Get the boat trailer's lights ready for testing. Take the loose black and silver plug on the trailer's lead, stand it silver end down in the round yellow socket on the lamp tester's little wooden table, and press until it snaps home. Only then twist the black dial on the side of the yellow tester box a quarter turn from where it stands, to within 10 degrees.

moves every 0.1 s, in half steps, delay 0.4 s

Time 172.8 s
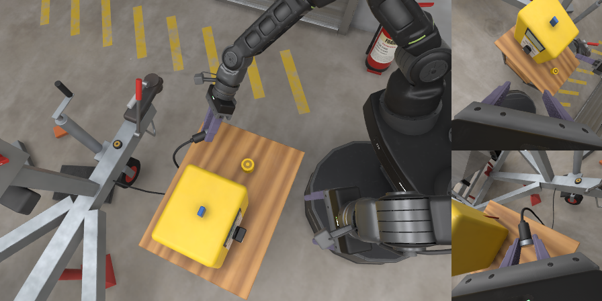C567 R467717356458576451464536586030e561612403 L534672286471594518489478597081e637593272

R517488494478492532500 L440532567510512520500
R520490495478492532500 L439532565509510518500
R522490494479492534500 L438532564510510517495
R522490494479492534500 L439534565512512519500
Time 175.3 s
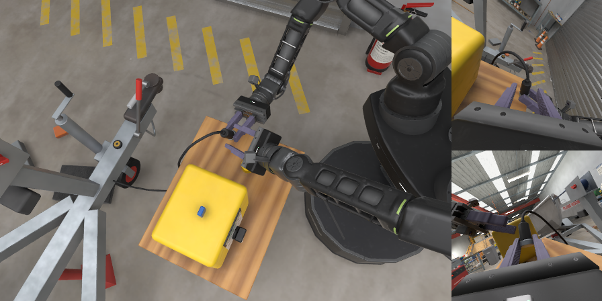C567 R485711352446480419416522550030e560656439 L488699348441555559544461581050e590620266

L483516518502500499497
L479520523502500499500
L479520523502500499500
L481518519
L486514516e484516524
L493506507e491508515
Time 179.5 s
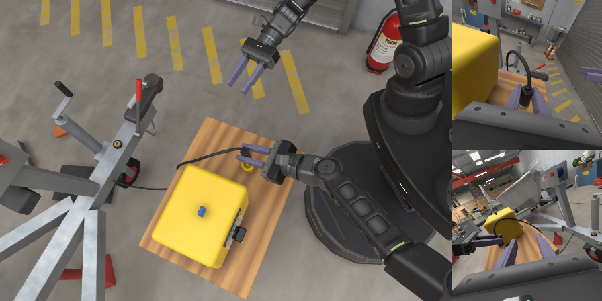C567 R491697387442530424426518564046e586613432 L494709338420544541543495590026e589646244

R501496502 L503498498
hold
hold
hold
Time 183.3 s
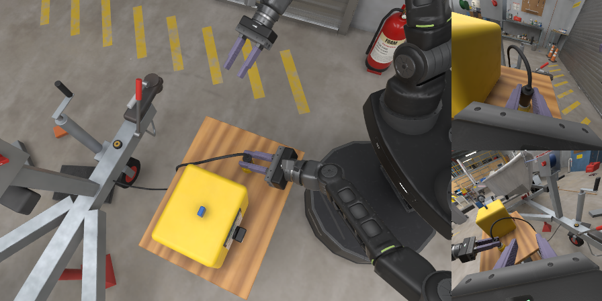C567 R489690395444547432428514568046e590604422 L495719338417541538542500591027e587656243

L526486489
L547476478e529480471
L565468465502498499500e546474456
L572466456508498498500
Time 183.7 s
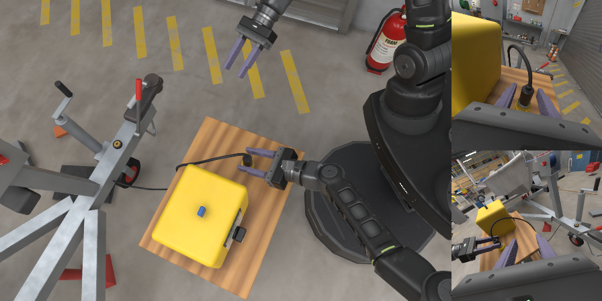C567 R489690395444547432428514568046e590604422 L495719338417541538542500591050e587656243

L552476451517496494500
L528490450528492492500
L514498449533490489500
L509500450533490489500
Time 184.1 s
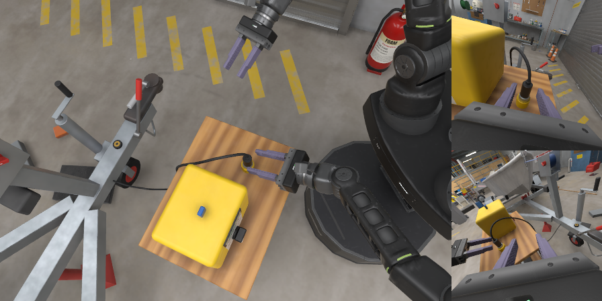C567 R489690395444547432428514568046e590604422 L504715333417541538541499591050e593651237

L510500452534492491500e563554457
L510500452534492491500e564558463
L508500453534492491500e564550467
L505500455534492491500e561550477
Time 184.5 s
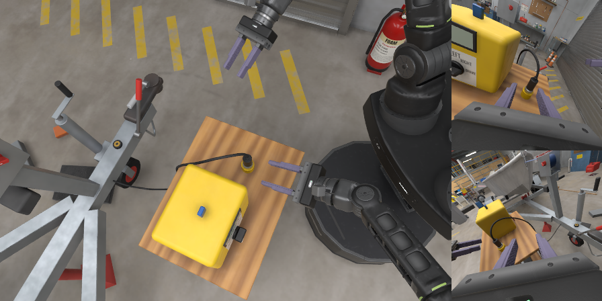C567 R489690395444547432428514568046e590604422 L512712322417539541536480591050e606653226

L502502454533492492500e558552481
L501504455533492492497e554556488
L497504457533492492497
L495504458535490492500
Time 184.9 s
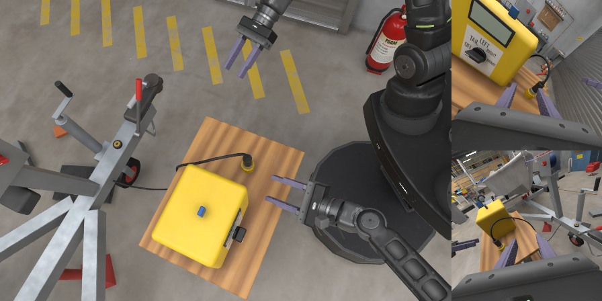C567 R489690395444547432428514568046e590604422 L514712312417534545527454585050e620664218

L492506460534490493500
L489506462534492493500
L487506463535492495500
L485508464535492495497
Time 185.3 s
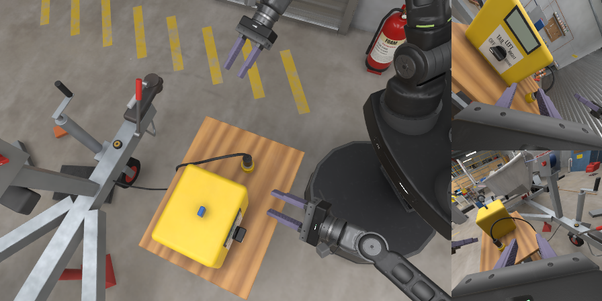C567 R489690395444547432428514568046e590604422 L514713302416528548518432571050e632675215

L484510466535492495500
L484510466533490496500
L481508465533490496500
L481508465535492495497
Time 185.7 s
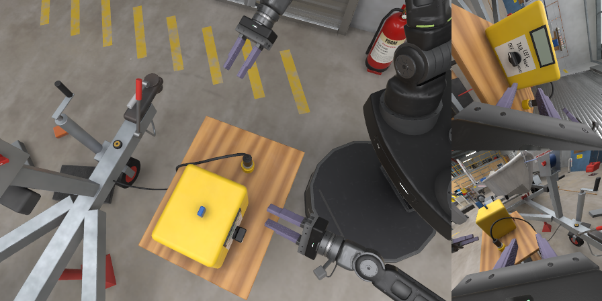C567 R489690395444547432428514568046e590604422 L511714293414519548510415552047e640688216

L482508467533492496500
L485508467531492497500
L486508473527492498500
L490504480520494497500
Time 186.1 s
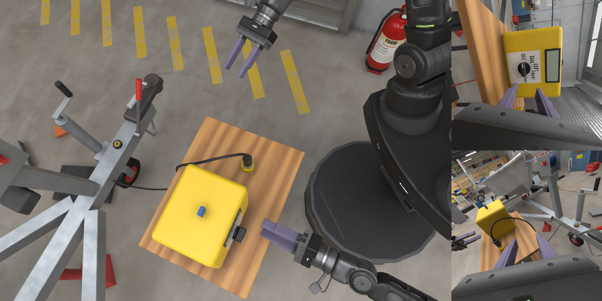C567 R489690395444547432428514568046e590604422 L507717285412510546504404528044e644699220

L496500490
hold
L502498499500500500500
hold
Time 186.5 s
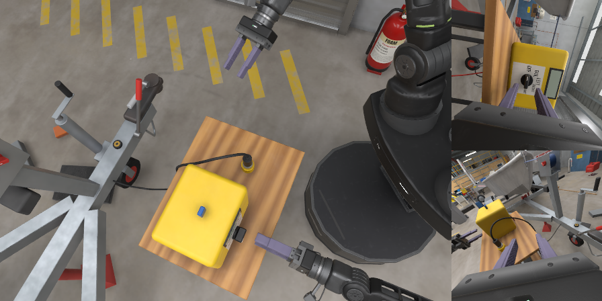C567 R489690395444547432428514568046e590604422 L503719278409502542500400505041e645708225

L499500503500500500496
L486500508
L473498514501500502494
L467496518
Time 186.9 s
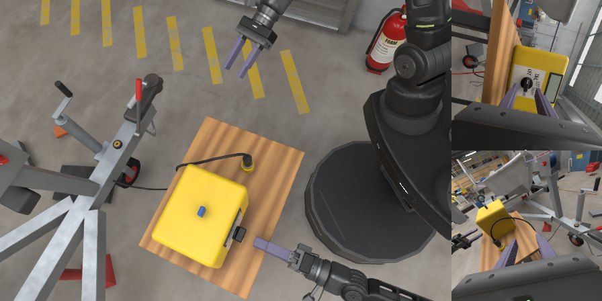C567 R489690395444547432428514568046e590604422 L502719277409501541500400500041e645709225

L466498516
L470498516
L475498513
L485498507
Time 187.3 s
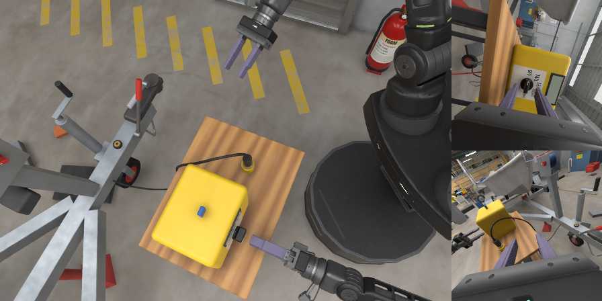C567 R489690395444547432428514568046e590604422 L499719278409500541500400500036e641710226

hold
hold
L503498498500500500465
hold
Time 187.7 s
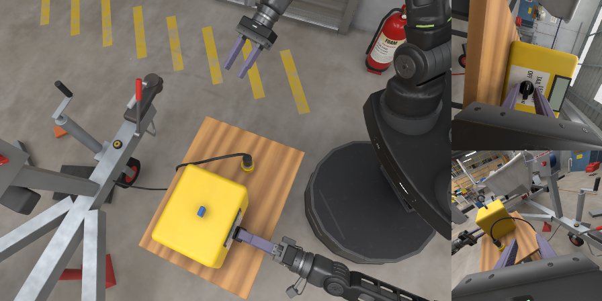C567 R489690395444547432428514568046e590604422 L491719282409500541500400500035e634711228

L503500501
hold
hold
hold
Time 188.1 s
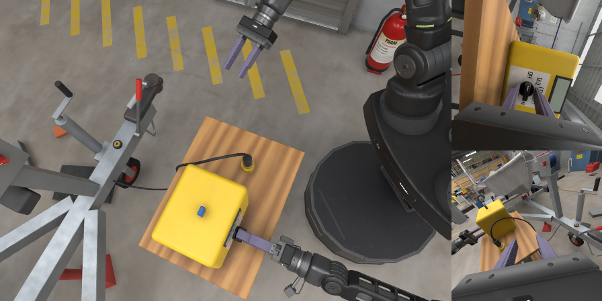C567 R489690395444547432428514568046e590604422 L491719282409500541500400500035e633711228

hold
hold
L502498499479500511500
L502498499453500522500
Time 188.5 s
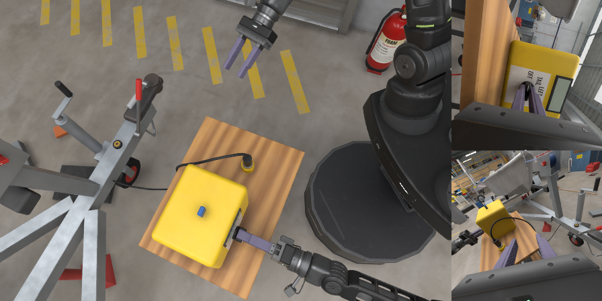C567 R489690395444547432428514568046e590604422 L491719282409500541500400500012e633712228

L502498499433500532500
L502498499420500538500
L502498499413500542500
L502496499410500544500
L502496499411500543500
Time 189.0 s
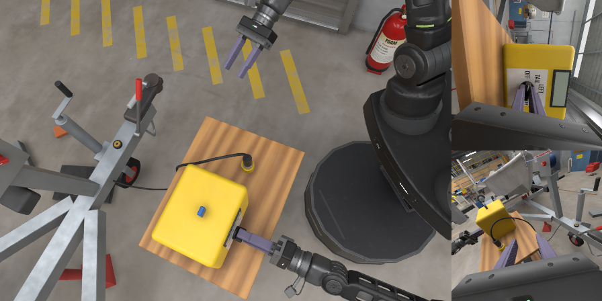C567 R489690395444547432428514568046e590604422 L491719282409500541511404524012e633712229

L502496499418500539500
L502496499431500533500
L502496499447500525500
L502496499472500515500
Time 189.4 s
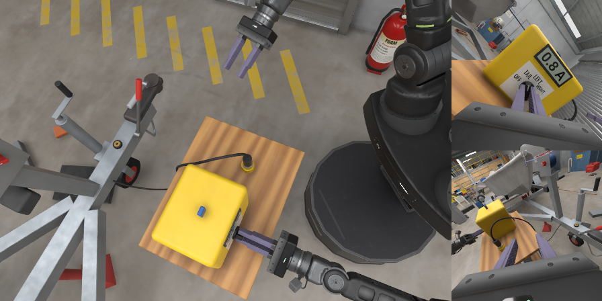C567 R489690395444547432428514568046e590604422 L491720282409500541535448578012e633713229

L502496499491500505524
hold
hold
hold
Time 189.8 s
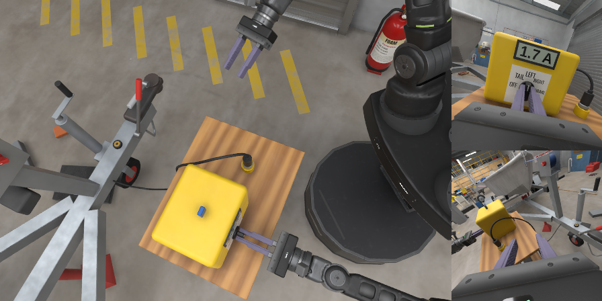C567 R489690395444547432428514568046e590604422 L491720282409500541541498591012e634713230

hold
hold
L506500499
L526500489
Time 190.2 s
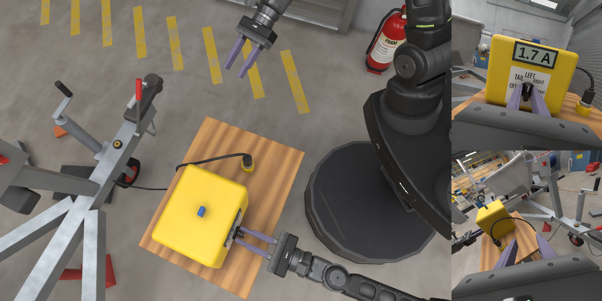C567 R489690395444547432428514568046e590604422 L491719282409500541541500591028e634713230

L548498480
L563498473
L568498470
L562498471
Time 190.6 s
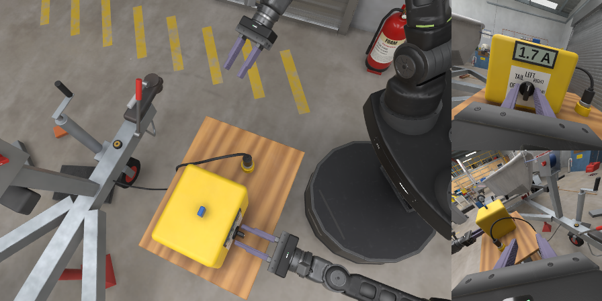C567 R489690395444547432428514568046e590604422 L492719282409500541541500591036e634714230

L548498480
L526498489
hold
hold
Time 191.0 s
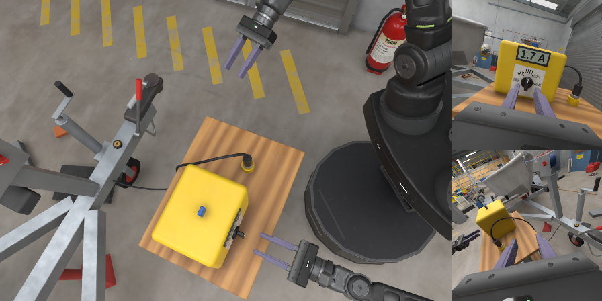C567 R489690395444547432428514568046e590604422 L505719275409500541541500591036e648713228

hold
hold
hold
hold
hold
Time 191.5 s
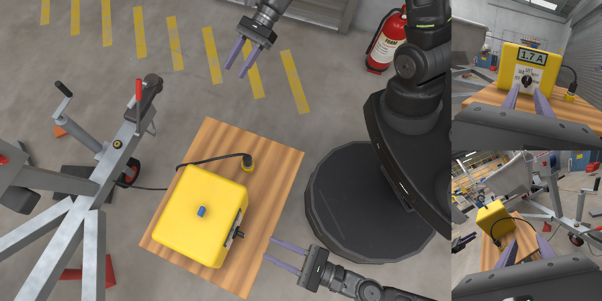C567 R489690395444547432428514568046e590604422 L510719273409500541541500591036e655713229

L503500501
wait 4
L502498499
hold
hold
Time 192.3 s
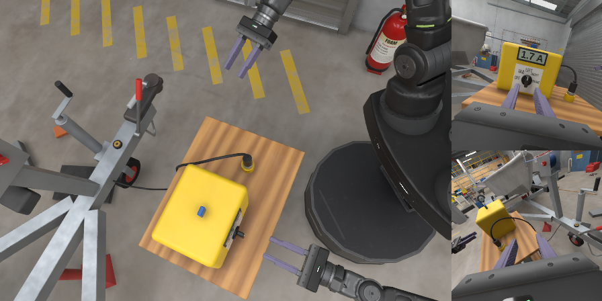C567 R489690395444547432428514568046e590604422 L510719273409500541541500591036e655713229

hold
hold
hold
hold
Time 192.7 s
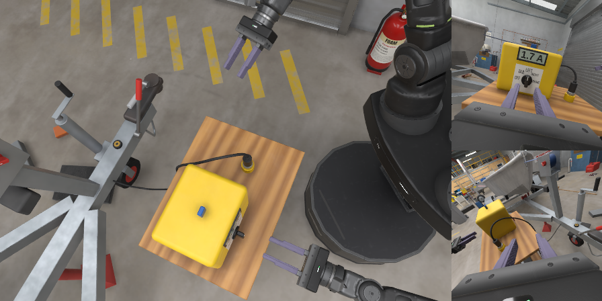C567 R489690395444547432428514568046e590604422 L510719273409500541541500591036e655713229

done
